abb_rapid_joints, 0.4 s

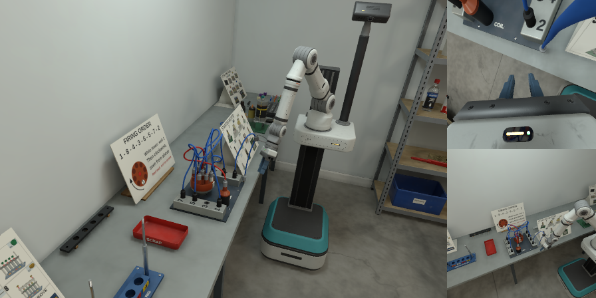R joints 27 41 123 -5 -10 44, 535 -241 895, 41 -19 -89, -85 -44 -29, 29. Torso joints 589. Base. Camera 1935 -61 1716, -86 -24 -45, -30 95 6
MoveAbsJ [27.3,40.7,122.5,-5.2,-9.9,43.9], vmax, fine, tool0;
g_MoveTo 29.3;
Set_torso [589.4];
Set_base [0.0,0.0,0.0];

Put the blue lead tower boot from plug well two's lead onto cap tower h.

MoveAbsJ [29.9,43.3,130.9,-1.0,-33.2,27.3], vmax, fine, tool0;
Set_base [-0.1,0.0,0.0];
